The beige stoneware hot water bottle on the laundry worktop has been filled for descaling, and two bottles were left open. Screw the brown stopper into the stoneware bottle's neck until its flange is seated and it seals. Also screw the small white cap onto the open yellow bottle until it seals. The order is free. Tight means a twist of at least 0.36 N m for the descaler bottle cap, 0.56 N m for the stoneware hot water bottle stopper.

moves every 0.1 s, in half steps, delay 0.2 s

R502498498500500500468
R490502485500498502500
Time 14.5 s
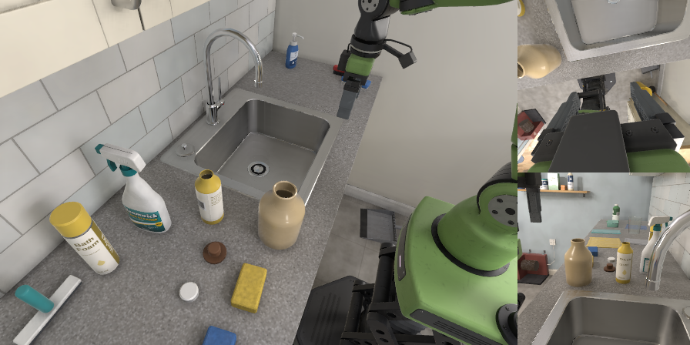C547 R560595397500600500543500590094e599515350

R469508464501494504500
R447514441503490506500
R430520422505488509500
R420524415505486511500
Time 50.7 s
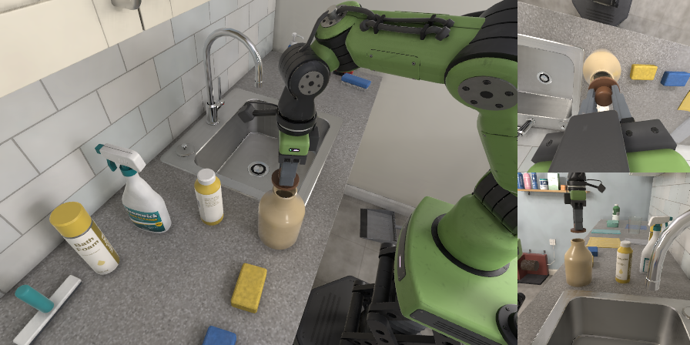C547 R520609350500600500495500400030e565529318

hold
R502510500
R502524500
R502524502
R502518502
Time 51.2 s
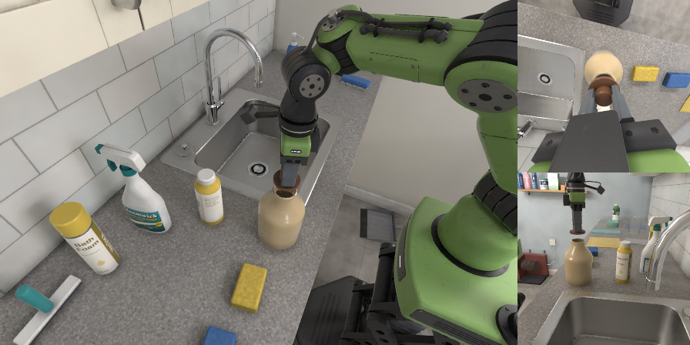C547 R521611350500600500495500400030e564530317

R504512501500498500500
R504508501
R504506501
R504504501
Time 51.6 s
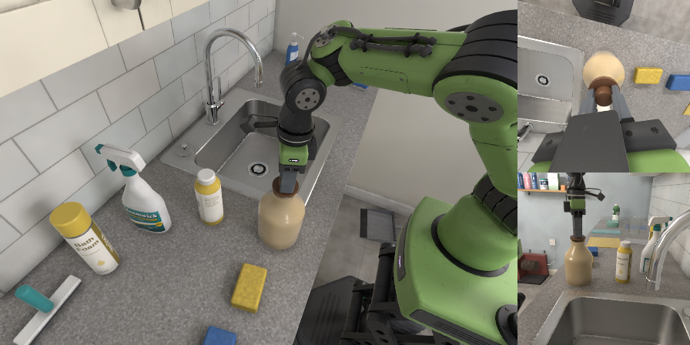C547 R520616350500600500495500400030e562532317

hold
hold
R504504501500542500500
R504506501500586500500
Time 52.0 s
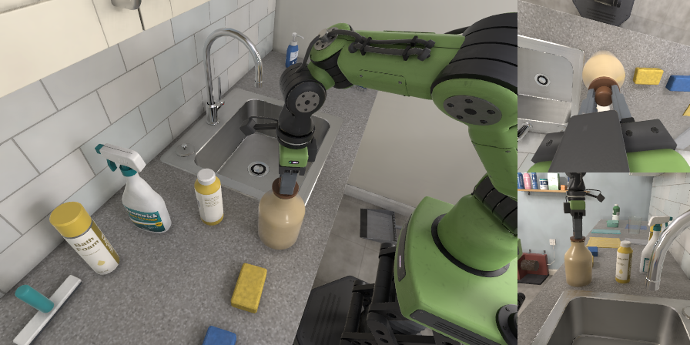C547 R520616350500600500495500400030e562532316

R504508501500602500500
R504508501500602500500
R504510501500602500500
R504510501500602500500
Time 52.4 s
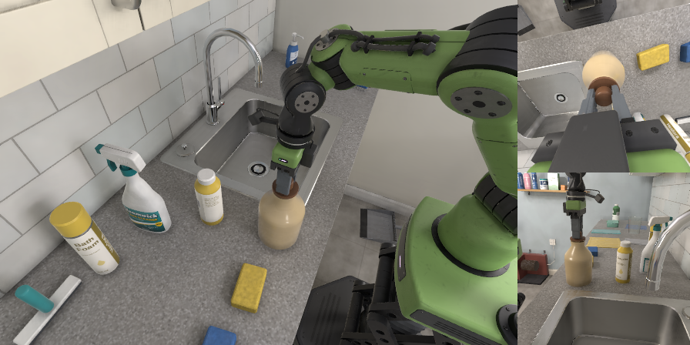C547 R520616350500600500441500420030e564530319

R504510501500604500500
R504510501500604500500
R504512503500602500500e499500504
R504512503500602500500
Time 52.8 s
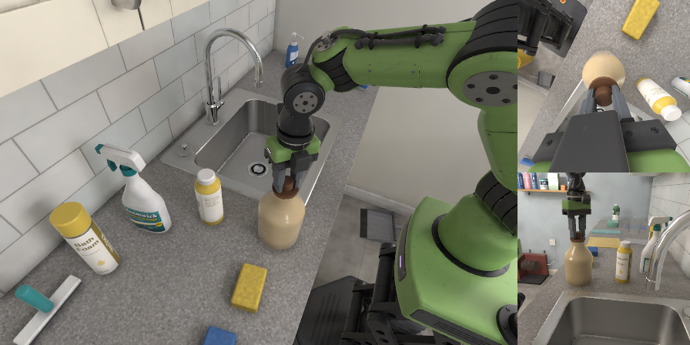C547 R520616350500600500401500483030e566528321

R504512501500604500500
R504512501500604500500
R504514501500602500500
R504514501500602500500
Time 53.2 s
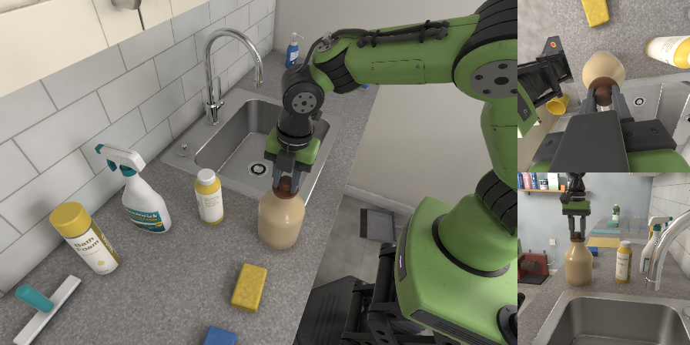C547 R520616350500600500417500556030e568527323

R504514501500602500500
R504516501500602500500
R504516501500604500500
R504516501500604500500
